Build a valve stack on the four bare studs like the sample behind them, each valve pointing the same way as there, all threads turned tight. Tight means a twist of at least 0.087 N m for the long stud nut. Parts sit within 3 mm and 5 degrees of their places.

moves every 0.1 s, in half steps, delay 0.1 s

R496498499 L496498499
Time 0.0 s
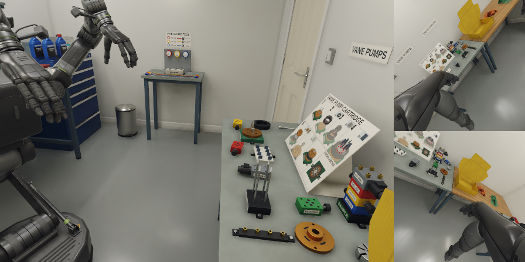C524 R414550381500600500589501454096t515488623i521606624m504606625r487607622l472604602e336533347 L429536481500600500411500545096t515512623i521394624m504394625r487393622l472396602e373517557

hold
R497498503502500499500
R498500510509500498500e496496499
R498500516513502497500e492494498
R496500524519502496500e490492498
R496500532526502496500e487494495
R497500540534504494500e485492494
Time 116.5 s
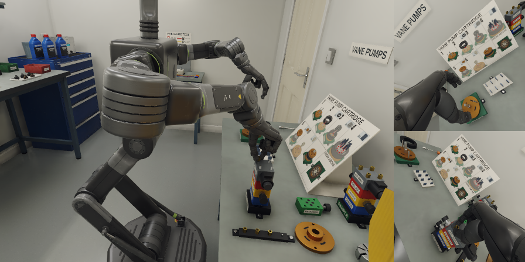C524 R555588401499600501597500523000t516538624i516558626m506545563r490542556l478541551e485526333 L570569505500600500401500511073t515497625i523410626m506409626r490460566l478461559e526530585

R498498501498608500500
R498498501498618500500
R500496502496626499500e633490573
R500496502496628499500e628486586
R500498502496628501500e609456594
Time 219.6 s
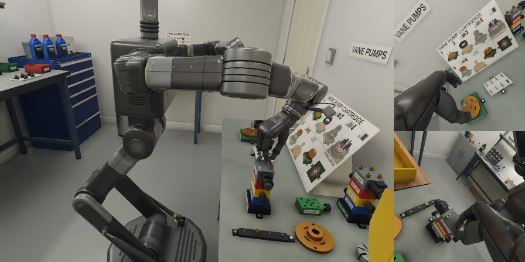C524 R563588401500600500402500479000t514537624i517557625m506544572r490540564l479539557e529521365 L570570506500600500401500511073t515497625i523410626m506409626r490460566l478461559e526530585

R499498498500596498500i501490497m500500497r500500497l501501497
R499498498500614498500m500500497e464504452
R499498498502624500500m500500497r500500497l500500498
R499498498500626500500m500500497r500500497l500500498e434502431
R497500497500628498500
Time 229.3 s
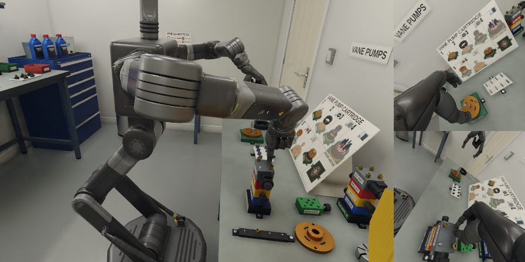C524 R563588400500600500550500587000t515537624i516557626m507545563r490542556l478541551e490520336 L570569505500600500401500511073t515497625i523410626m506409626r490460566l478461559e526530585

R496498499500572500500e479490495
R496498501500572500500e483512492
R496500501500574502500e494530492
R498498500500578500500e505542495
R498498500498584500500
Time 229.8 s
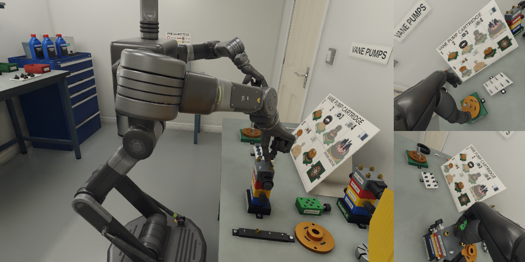C524 R563588400500600501590500543000t515537624i516557626m507545563r490542556l478542551e487523334 L570570505500600500401500511073t515497625i523410626m506409626r490460566l478461559e526530585

R498498500498594500500
R498498501498602500500
R498498501500614500500
R498498501500622500500
R498498501500628500500e616492575
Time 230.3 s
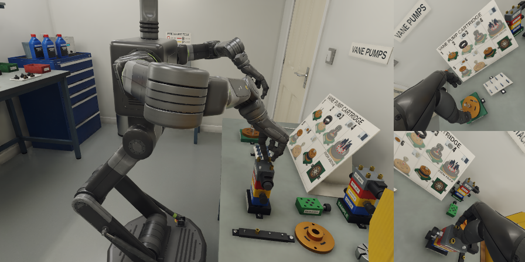C524 R563588400500600501593500463000t515537624i516557626m507545563r490542556l478542551e504524342 L570570505500600500401500511073t515497625i523410626m506409626r490460566l478461559e526530585

R498498501498630501500e611490586
R498498501498632501500e597462593 Le500500498
R498498501500628502500e577444590
R498496500500612502500e555434581
R498496500500590502500e535452560
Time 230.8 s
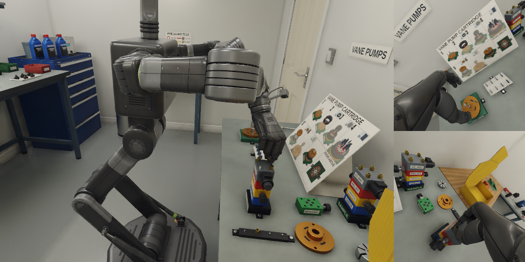C524 R563588400501600501514501401000t515537624i516557626m507545563r490542556l478542551e524515361 L570569506500600500401500511073t515497625i523410626m506409626r490460566l478461559e526530585

R498496500500556502500
R498496500
Rt504512497r500501500
hold
hold
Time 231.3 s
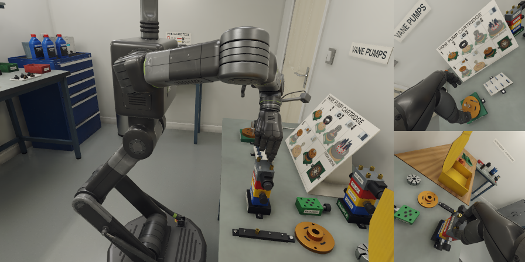C524 R563588400500600500482500402000t515537625i516557626m507545563r490543556l478542551e527513366 L570570506500600500401500511073t515497625i523410626m506409626r490460566l478461559e526530585

R498496500500500500500t501506498i501494498
Rt499500500i500499500r500499500
R498494500500490500500t499499500i500501500
R498496500500478500500t500499500i500502500
R498496500500454500500t500498499i500502499
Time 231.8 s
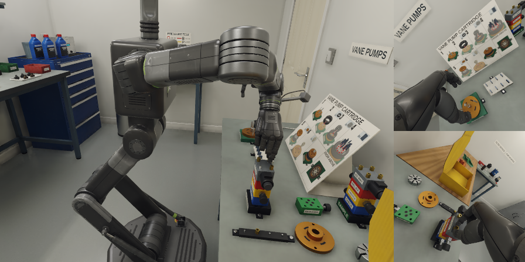C524 R563588400500600500488500401002t515535625i516559626m507545563r490542556l478542551e526512365 L571570506500600500401500511073t515497625i523410626m506409626r490460566l478461559e526530585

R496498499500432500500t500497499i500502499
R497498497500404500500t500496500i499504500m500499504r500500503l501498502e460484460
R499500498500386500500t500497500i499503500r500499504l501498505
R499498498500374500500m500499508r500497505l500499504e423492426
R496498499500370500500m500500505r500499506l500499503e404522409
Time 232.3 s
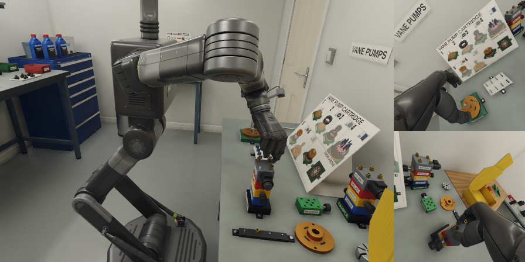C524 R563588400500600500553500415007t515531624i515563625m507544566r490541559l479540554e520510358 L570570506500600500401500511073t515497625i523410626m506409626r490460566l478461559e526530585

R496498499500370500500m500501504l500501503
R499500498500372500500m499500502r500501503l500500503
R499498498500386498500m499500502r500500502
R500498498500400498500m500500502
R500498500502410500500m500500502r500500501l501500501
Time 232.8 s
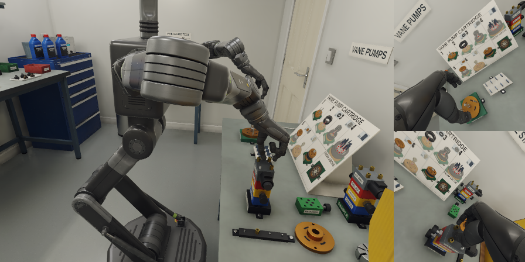C524 R562588400500600499600500500007t515531624i515563625m506544572r490540565l478540558e496516339 L570569505500600500401500511073t515497625i523410626m506409626r490460566l478461559e526530585

R500500500502418500500l501500501e464500487
R500500500502422500500m500500501
R502498499500428498500l500499501e489516493
R502496500500426498500e499534494
R500498500500424500500e508550494
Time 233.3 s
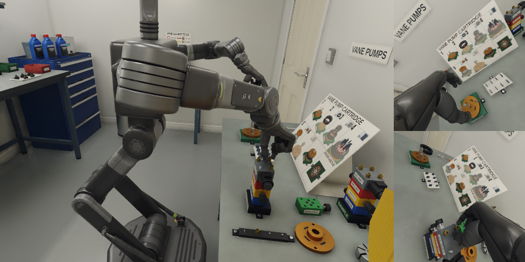C524 R563588400500600500575500566007t515531624i515563625m506544574r490540566l478539559e488520335 L570569505500600500401500511073t515497625i523410626m506409626r490460566l478461559e526530585

R500500502500422500500e522550501 Le500502500
R500500502500414500500e535554510
R500500502500398500500
R498498501500380500500
R499498504500372500500
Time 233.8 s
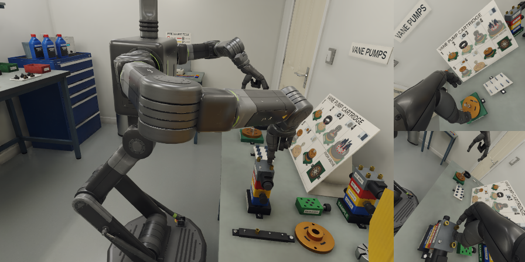C524 R563588400500600500508500600007t515531624i515563625m506544574r490540566l478539560e498530338 L570569505500600500401500511073t515497625i523410626m506409626r490460566l478461559e526530585

R499496504500368500500
R499498504500370500500
R498498501500370500500e594490574
R498498500498370500500
R498496500497368497500e570476570
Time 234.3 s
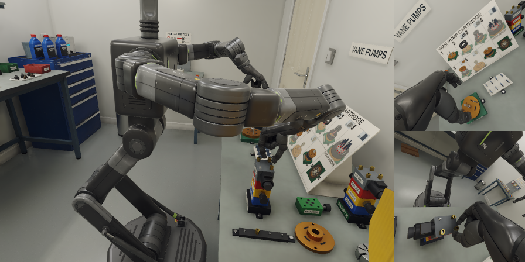C524 R563588401500600501417499555007t515531624i515563625m506544574r490540566l478539560e520531353 L571570505500600500401500511073t515497625i523410626m506409626r490460566l478461559e526530585

R498496500497368497500e558460567
R498496500496376499500e543442560
R499496498496392499500e532442549
R499498498498418500500e518456535
R499498498500454500500
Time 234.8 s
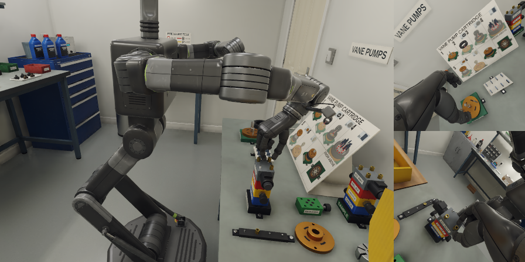C524 R563588401500600500406500465007t515531624i515563625m506544574r490540566l478539560e529521366 L570570506500600500401500511073t515497625i523410626m506409626r490460566l478461559e526530585

R499496498500482500500
R499498498
hold
Rt500501500i500499500
R498498500500504500500t500505500i501495500
R498500500498508500500
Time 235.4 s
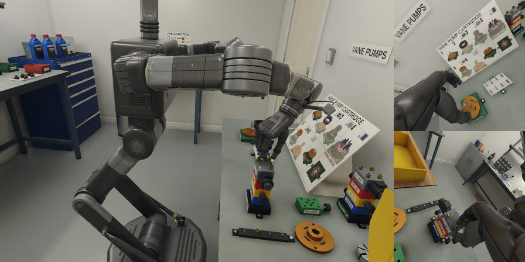C524 R563588401500600500410500457007t515532624i515563625m506544574r490540566l478539560e529520366 L570570506500600500401500511073t515497625i523410626m506409626r490460566l478461559e526530585

R498500500498510500500t500504500i501495500
R498500500500510500500t500504500i500495500
R498498500500508500500t500501500i500499500
Rt500505498i500495498m500500499r500500499l501501499
R498498500500508500500t501509496i502491496m500500497r500500497l501501497
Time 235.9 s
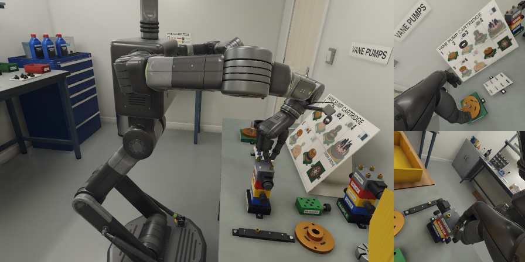C524 R563588401500600500407500464000t515535625i516558626m506544574r490540566l478539560e529520366 L570570506500600500401500511073t515497625i523410626m506409626r490460566l478461559e526530585

R498498500500516500500t501511496i502489496
R498498500500538498500m500500497r500500497l501500497
R499498498500560498500m500500497r500500497l500500498e488502481
R499498498502588499500m500500497l500500498
R499498498502610499500m500500497r500500497l500500498
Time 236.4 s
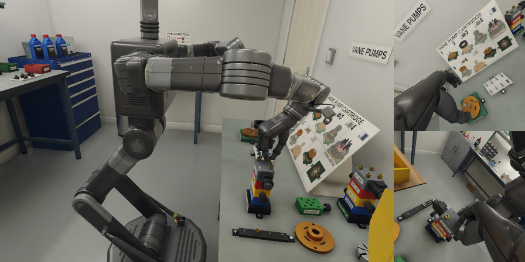C524 R563588401500600499401500486000t514537624i517557625m506544570r490540562l479540556e528521365 L570570506500600500401500511073t515497625i523410626m506409626r490460566l478461559e526530585

R498498500500624500500e452510441
R498498500500626500500t503510497m500500497r500501497l500501498
R499498498500628500500e428498430
R499500498500628498500
R499498498500628498500m500500497r500501498l500501498e404494430
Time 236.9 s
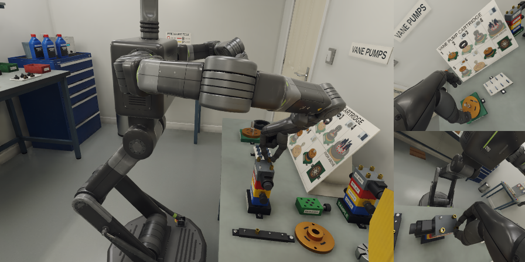C524 R563588400500600499433500574000t514537624i516557625m507544566r490541558l478540553e517523351 L570570506500600500401500511073t515497625i523410626m506409626r490460566l478461559e526530585

R497500497501628496500
R497498497500622498500e407488449
R496498499500610498500m500501499r499501499
R498498500500600498500e436480475
R498498500501588496500
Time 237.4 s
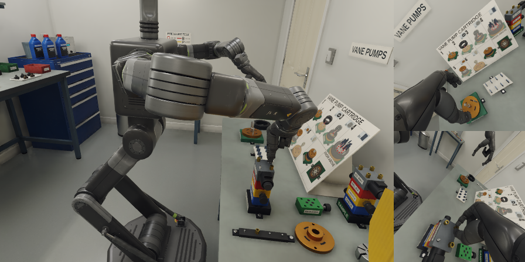C524 R563588400499600499535501594000t515537624i516558625m507545563r490542556l478541551e493520337 L570570506500600500401500511073t515497625i523410626m506409626r490460566l478461559e526531585

R498498500501576496500
R496500501500570498500e475490492
R496500501500572500500e485514492
R498500501500576502500e496532493
R498498500500578500500e507538497
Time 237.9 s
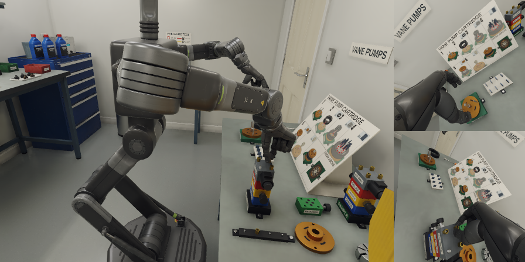C524 R563588400500600500584500555000t515537624i516557625m507545562r490542556l478542551e487521335 L570569506500600500401500511073t515497625i523410626m506409626r490460566l478461559e526530585

R498498500500582500500
R498498500500592498500
R498500501498602500500
R498498501498614500500
R500498502500622500500
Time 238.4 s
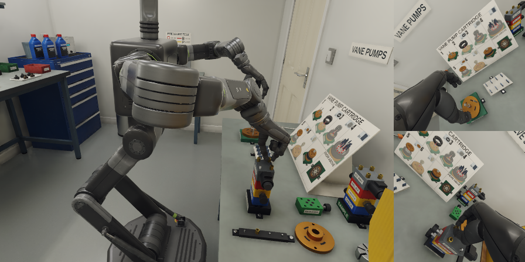C524 R562588400500600500599500483000t515537624i516558625m507545562r490542556l478542551e499523339 L570569505500600500401500511073t515497625i523410626m506409626r490460566l478461559e526530585

R500498502500628498500
R500498502500630500500e607496579
R498500501500628500500e594470588 Le500500500
R498498501500626502500e577440592
R498498500500616502500e557436581
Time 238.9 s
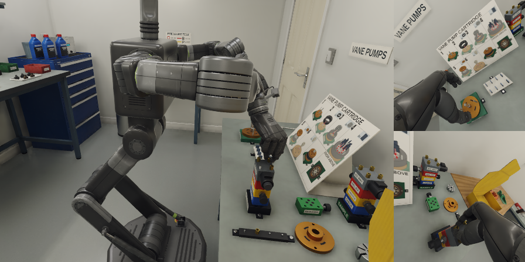C524 R562589400501600501536500407000t515537624i516557625m507545562r490542556l478542551e522518358 L570569505500600500401500511073t515497625i523410626m506409626r490460566l478461559e526530585

R498498500500596502500e538452565
R498498500500562500500
hold
hold
hold
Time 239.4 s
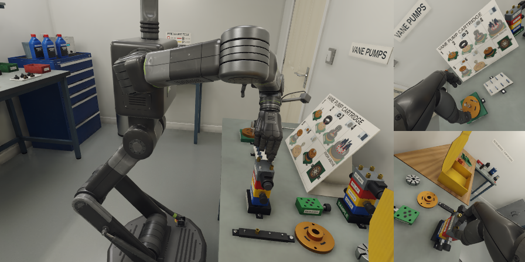C524 R563589400500600499480500402000t515537624i516557625m507545562r490542556l478542551e527513366 L571570506500600500401500511073t515497625i523410626m506409626r490460566l478461559e526531585

hold
R498496500t502506498i501494498
Rt500501500i500499500
R498496500500492500500t500499500i500501500
R498498500500478500500t500499500i500501500
R498498500500454500500t500498500i500502500e487488487
R499498498500432500500t500497500i499502500
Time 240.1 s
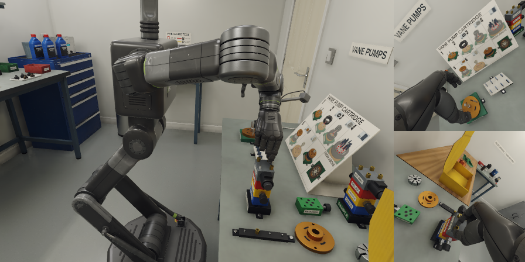C524 R563588400500600500486500401002t515535624i516559626m507545562r490542556l478542551e527512366 L571570506500600500401500511073t515497625i523410626m506409626r490460566l478461559e526531585

R499498498500404500500i499502500e460478460
R499498498500386500500m500500501r500500501l500500501
R497498497500372500500i500502500m500499505r500500503l500499504
R496498499500370500500t501499500m500499504r500499504l500499503e407526408
R496498499500370500500m500499507r500498507l501498505
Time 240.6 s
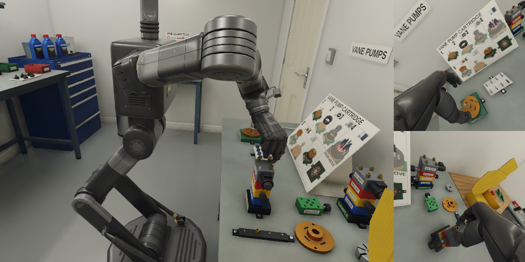C524 R563588400500600500560500420006t515532624i516561626m507545564r490542557l478541552e516509355 L570570506500600500401500511073t515497625i523410626m506409626r490460566l478461559e526531585

R499500498500374500500t500499500r500499504l501500503
R499500498500384500500m500501504r500500503l500501503
R500498498500396500500m500500502r500500502l500500502e419518458
R500498500500408500500i499500500m499500502r500500502
R500498500502418500500m499500502r500500502
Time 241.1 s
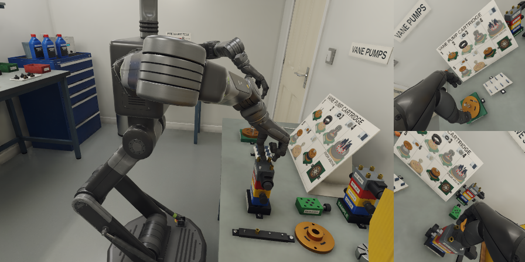C524 R562588400500600499599501515007t515531624i516563626m507544572r490541564l478540558e491516337 L570570505500600500401500511073t515497625i523410626m506409626r490460566l478461559e526531585

R500498500502426500500m500500502r500500502l501500501
R502498499502430500500l501500501e489514493
R502498499500428498500e497532493
R502498500500426498500l500499501e509548496
R500498502500424500500e519552498
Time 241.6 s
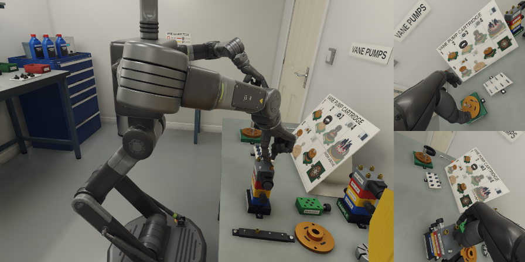C524 R563588400500600500572500569007t515531624i515563626m507544574r490541566l479540559e488521335 L570569505500600500401500511073t515497625i523410626m506409626r490460566l478461559e526530585

R498500501500418500500e532554505 Le500504500
R498500501500404500500e551548518
R498498501500388500500
R499498504500376500500
R499498504500370500500
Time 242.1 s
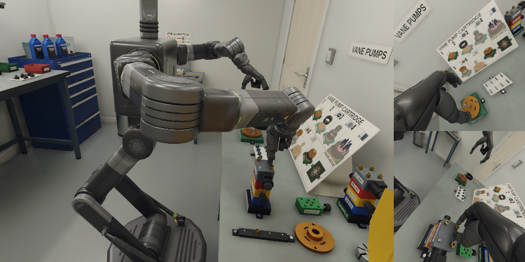C524 R563588400500600500503500600007t515531624i515563626m507544574r490541566l478539560e501531340 L570569505500600500401500511073t515497625i523410626m506409626r490460566l478461559e526531585

R499498504500370500500e601502567
R500498502498368500500e597488575
R498498501498368500500
R498496500498370500500e573482573
R498498500496370499500e560472568
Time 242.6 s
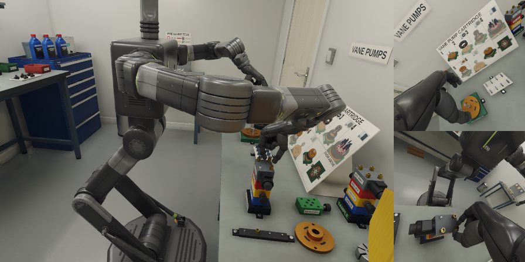C524 R563589401500600501414500551007t515531624i515563626m507544574r490541566l478539560e522531356 L571570506500600500401500511073t515497625i523410626m506409626r490460566l478461559e526531585

R499496498496372499500e550444565
R498498500496388499500
R499496498496410499500e519456533
R499498498498446500500
hold
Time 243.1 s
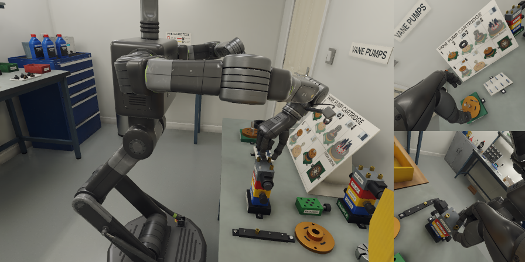C524 R563589401500600500405500469007t515531624i515563626m507544574r490541566l478539560e529523365 L570570506500600500401500511073t515497625i523410626m506409626r490460566l478461559e526531585

hold
hold
hold
R498498500500502500500t500504500i501494500
R496496499500504500500
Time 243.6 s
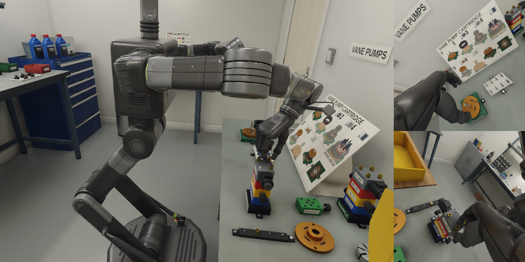C524 R563588401500600500409500459006t515532624i515562626m507544574r490541566l478539560e529521366 L570570506500600500401500511073t515497625i523410626m506409626r490460566l478461559e526531585

R496498499500506500500i501494500
R498498500500506500500t500504501i500495500
Rt500501500i500497499
R498498500500504500500t501505498i501493497m500500499r500500499l501500499
R498498500500510500500t501509496i502489495m500500497r500500497l501500497
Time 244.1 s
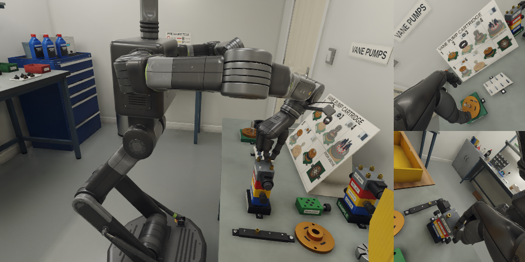C524 R563588400500600500407500463000t515535625i516557626m507544574r490541566l479539560e529521366 L570570506500600500401500511073t515497625i523410626m506409626r490460566l478461559e526531585

R498498500500522500500t501510496i502488495
R500498500500546498500t501510497m500500497r500500497l501500497e494500490
R498498500500570498500m500500497r500500497l501501497
R498498500500596498500m500500497
R499498498500614500500i502488496m500500497r500500497l500500498e464510452
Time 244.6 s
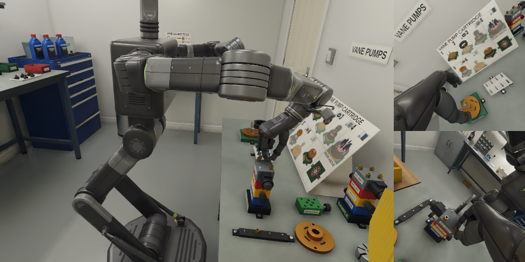C524 R563589401500600500400500506000t515536624i516556625m507544569r490540561l479540555e527523362 L570570506500600500401500511073t515497625i523410626m506409626r490460566l478461559e526531585

R500498498500626500500m500500497l500500498
R499498498500628498500t502510497m500500497r500501497l500500498e436500431
R499498498500628498500
R499498498500630498500m500500497r500501498l500501498e411496425 Le500502502
R499498498502628499500
